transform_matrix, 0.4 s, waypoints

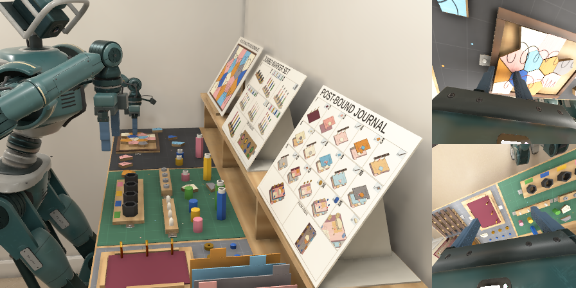R 311 -332 289, 1 0 -100, 0 100 0, 110. L 225 580 31, 1 -15 -99, 14 -98 15, 41. Base. Camera 550 -1457 652, 2 95 -31, 100 -1 2
right matrix: -1.000 0.000 0.011 0.311 0.000 1.000 -0.004 -0.332 -0.011 -0.004 -1.000 0.289; gripper: 0.110
left matrix: 0.990 0.141 0.010 0.225 0.141 -0.979 -0.145 0.580 -0.011 0.145 -0.989 0.031; gripper: 0.041
base: 0.000 0.000 0.000

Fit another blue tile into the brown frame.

right matrix: -1.000 0.000 0.000 0.311 0.000 1.000 -0.001 -0.331 0.000 -0.001 -1.000 0.290
left matrix: 0.990 0.141 0.009 0.225 0.141 -0.979 -0.146 0.580 -0.012 0.146 -0.989 0.036; gripper: 0.047
base: 0.000 -0.001 0.000
